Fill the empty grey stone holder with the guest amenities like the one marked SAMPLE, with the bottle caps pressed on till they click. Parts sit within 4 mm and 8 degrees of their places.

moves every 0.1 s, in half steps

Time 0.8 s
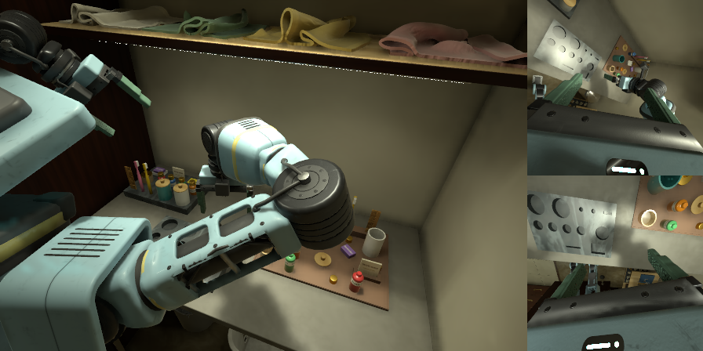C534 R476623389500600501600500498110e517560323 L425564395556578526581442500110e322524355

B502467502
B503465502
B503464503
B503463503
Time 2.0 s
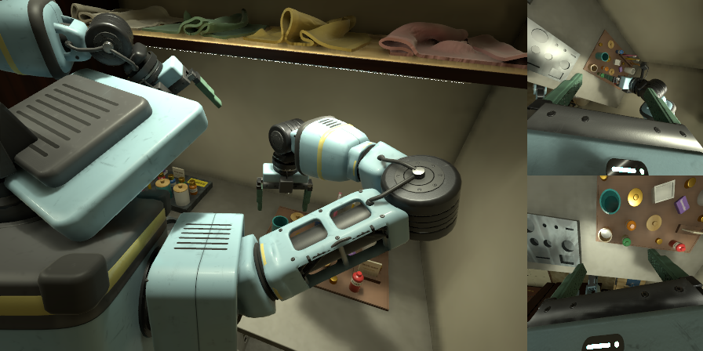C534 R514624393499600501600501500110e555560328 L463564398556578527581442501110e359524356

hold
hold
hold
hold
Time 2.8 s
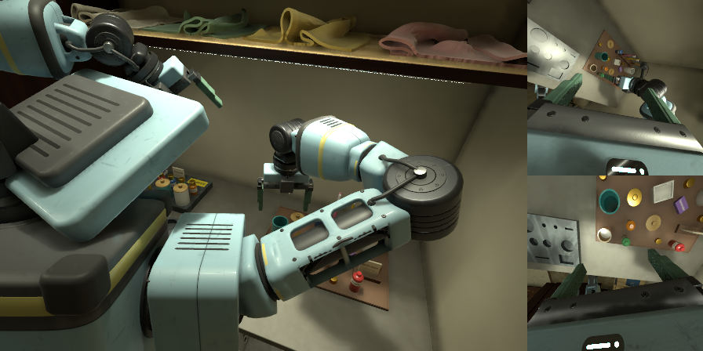C534 R514623393500600501600500500110e556560328 L463564398556578527581442501110e360524356

L500500500
R500502500 L500502500
hold
hold
hold
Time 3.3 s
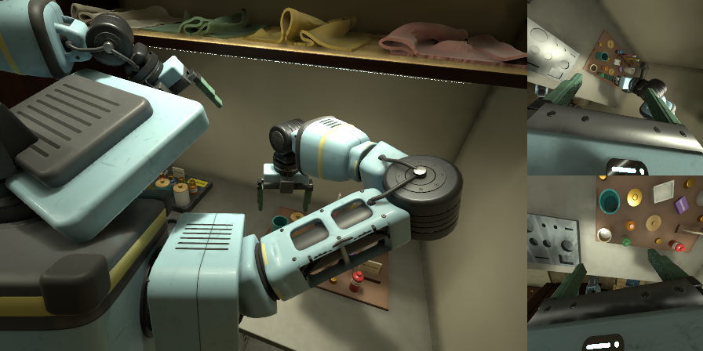C534 R514624393500600501600500500110e556560328 L463564398556578527581442501110e360524356

L498488502496500496500e493510513
L498470502491500493500e489518527
L494442503487500489500e484524536
L492418499482500486500e482528538
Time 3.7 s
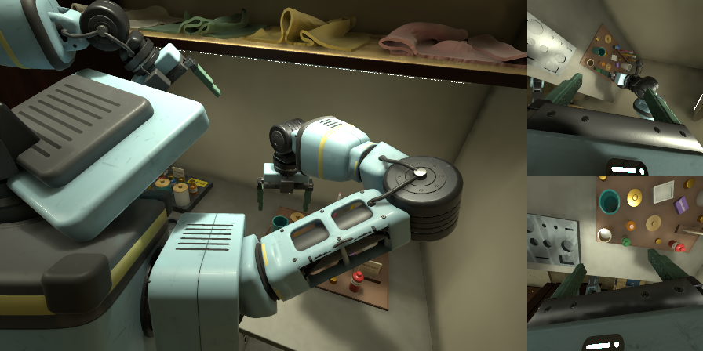C534 R514623393500600501600500500110e556561327 L462557398560577521578438506110e358527361

L487408495478504480500e483538548
L483396494475510474500e486536544
L479392490475516472500
L475392486477520470500
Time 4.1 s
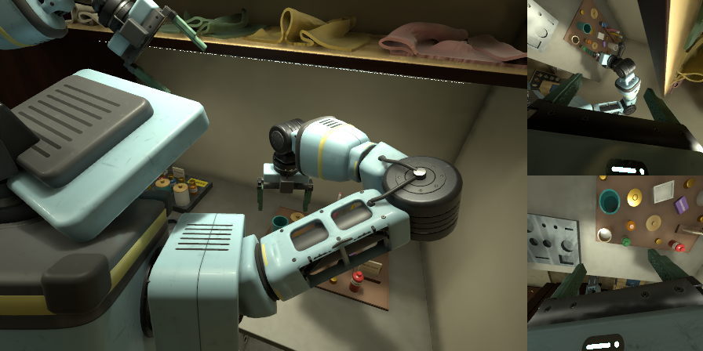C534 R514624393500600501600500500110e556561328 L459535397574567502567426512110e355534369

L472392483482524466500
L470396481486528461500
L474410481496530458500
L480430482506526457500
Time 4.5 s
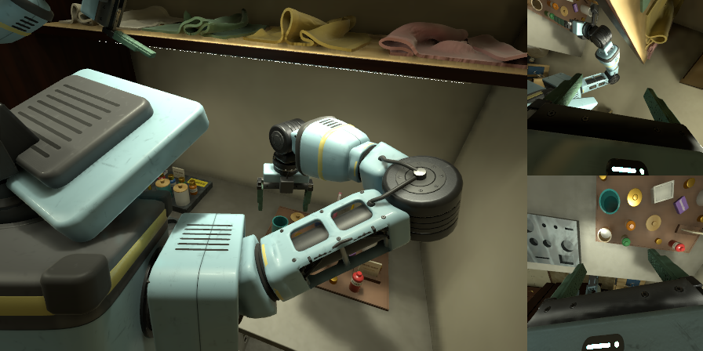C534 R514624393500600501600500500110e556561327 L453514393588543482545411506110e353539374

L494460482513518467500
L504484483514512478500
L507496489509506489500
hold
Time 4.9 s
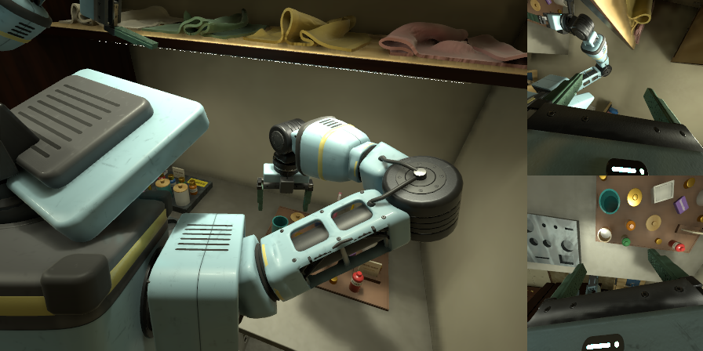C534 R514624393500600501600500500110e556561328 L453511390592532478532405496110e349543377

L500502500
hold
R500502500 L500504500
R500516500498500500500e498508504 L501516506498500500500e508528517
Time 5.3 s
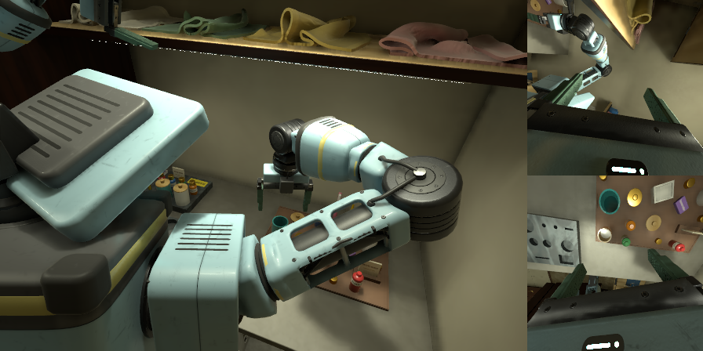C534 R514624393500600501600500500110e556561328 L453511390592532478532405496110e349543377

R500536502e499526508 L501536512e520564538
R500550502498500500500e501544506 L501552514e525586546
R500544502e504552500 L502544502e526578536
R500534498e504552498 L501534490e525566526
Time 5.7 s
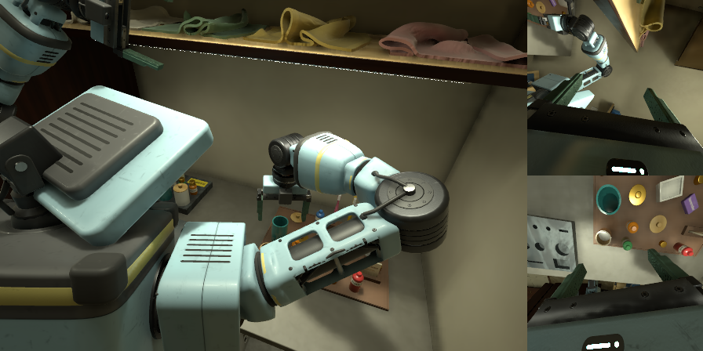C534 R514634393500600499600500500110e556569329 L453522393592532478532405497110e353559386

R500518496502500500500e504536496 L500518482e524546516
R500504498502500500500e501512494 L499504486502500500500e519524508
hold
hold
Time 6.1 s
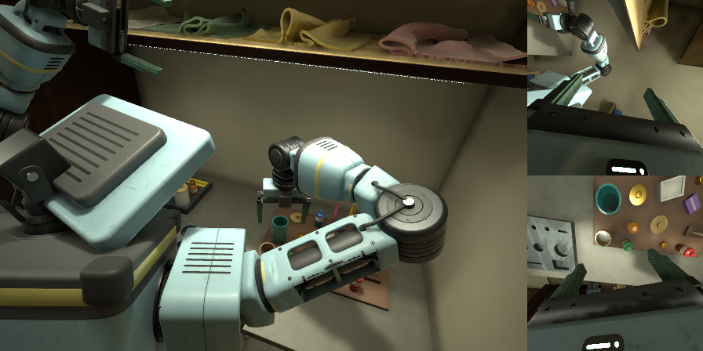C534 R514635393500600501600500500110e556573328 L453522390592532479532405496110e357565388

hold
hold
R513496491500508498500
R528490481498518498500
